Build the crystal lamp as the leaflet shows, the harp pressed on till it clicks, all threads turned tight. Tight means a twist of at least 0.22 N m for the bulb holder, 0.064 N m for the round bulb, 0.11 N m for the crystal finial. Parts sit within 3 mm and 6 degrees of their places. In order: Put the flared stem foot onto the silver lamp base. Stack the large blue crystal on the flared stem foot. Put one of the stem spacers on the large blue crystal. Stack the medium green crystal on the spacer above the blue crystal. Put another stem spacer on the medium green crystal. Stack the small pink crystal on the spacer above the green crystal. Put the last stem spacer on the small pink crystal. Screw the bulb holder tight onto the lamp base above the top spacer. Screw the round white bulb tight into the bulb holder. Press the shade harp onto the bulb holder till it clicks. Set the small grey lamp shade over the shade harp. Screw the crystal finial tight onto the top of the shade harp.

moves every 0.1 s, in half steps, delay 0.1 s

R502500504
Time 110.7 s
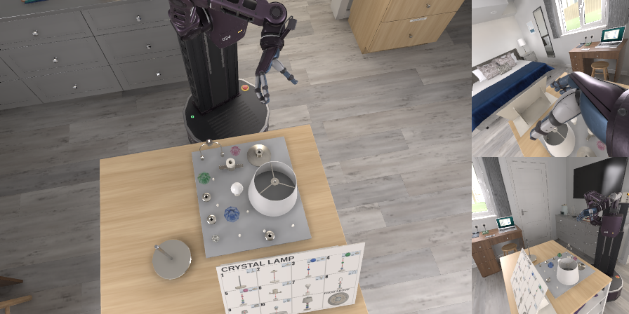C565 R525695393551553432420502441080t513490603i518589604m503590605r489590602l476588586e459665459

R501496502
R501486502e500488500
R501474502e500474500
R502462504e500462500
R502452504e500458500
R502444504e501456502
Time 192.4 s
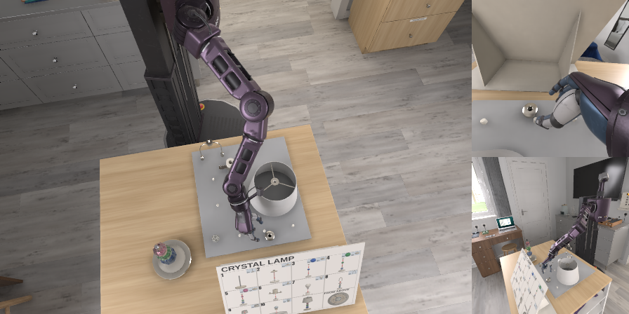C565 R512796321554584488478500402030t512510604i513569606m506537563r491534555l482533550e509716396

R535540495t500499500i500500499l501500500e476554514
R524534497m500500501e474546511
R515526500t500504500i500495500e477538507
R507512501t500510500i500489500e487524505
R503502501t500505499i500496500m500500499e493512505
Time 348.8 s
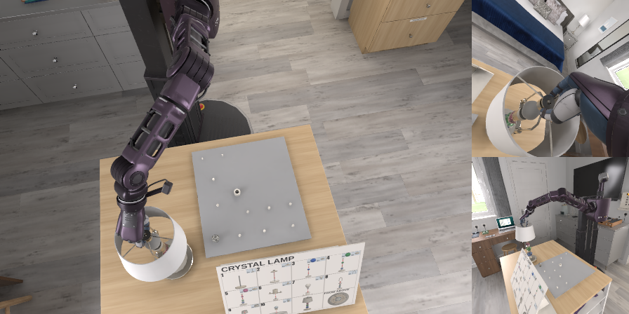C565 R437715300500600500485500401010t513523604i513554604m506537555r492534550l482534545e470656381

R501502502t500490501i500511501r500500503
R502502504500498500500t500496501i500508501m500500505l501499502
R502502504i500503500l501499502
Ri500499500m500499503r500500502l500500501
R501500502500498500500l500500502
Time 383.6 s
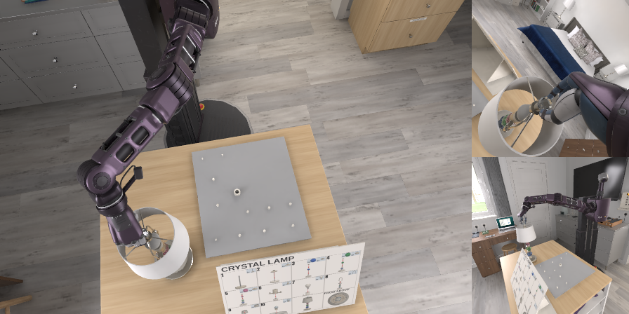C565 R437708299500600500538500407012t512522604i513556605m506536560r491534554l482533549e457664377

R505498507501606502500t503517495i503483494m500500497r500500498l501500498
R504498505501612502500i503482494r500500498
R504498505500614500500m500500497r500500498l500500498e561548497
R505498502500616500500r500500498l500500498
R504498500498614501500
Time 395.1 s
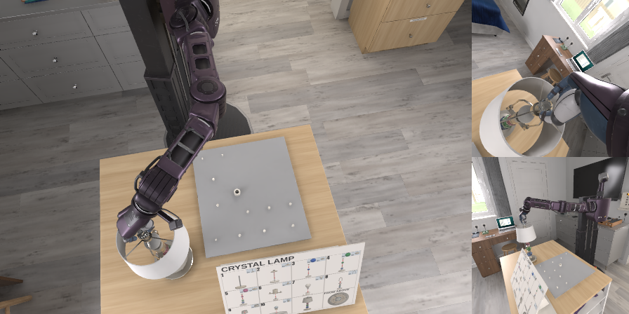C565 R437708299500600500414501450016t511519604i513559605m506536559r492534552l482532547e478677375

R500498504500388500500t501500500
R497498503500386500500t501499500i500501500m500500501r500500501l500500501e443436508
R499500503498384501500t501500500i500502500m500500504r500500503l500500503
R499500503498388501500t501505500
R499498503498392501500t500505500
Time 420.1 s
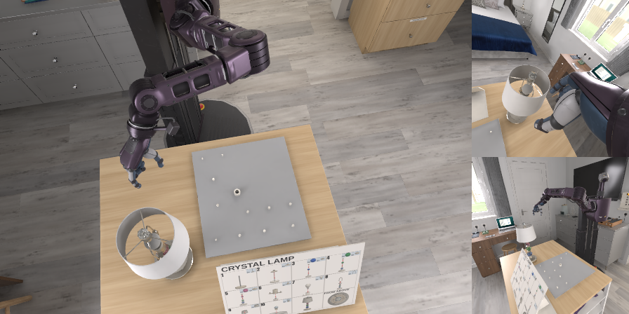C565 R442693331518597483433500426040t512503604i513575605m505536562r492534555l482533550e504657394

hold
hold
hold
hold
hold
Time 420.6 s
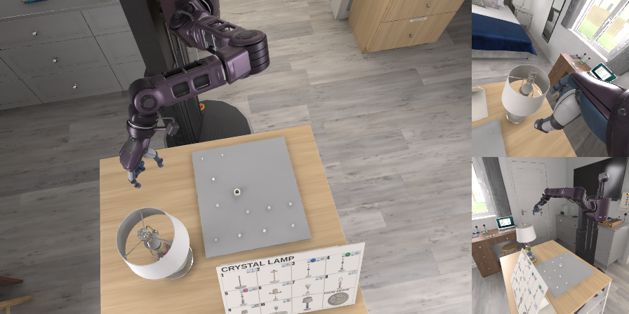C565 R442693332518597483433500426040t512503604i513575605m505536562r492534555l482533550e503657394

hold
hold
hold
hold
hold
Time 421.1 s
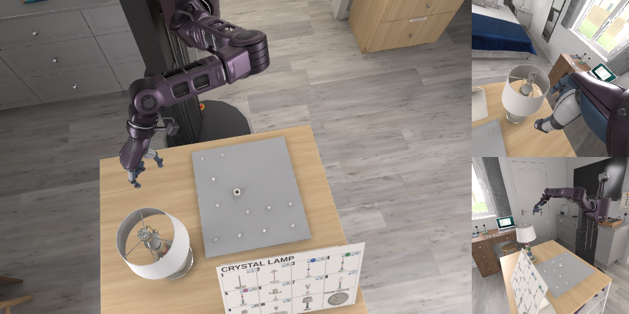C565 R442693332518597483433500426040t512503604i513575605m505536562r492534555l482533550e503657394

done
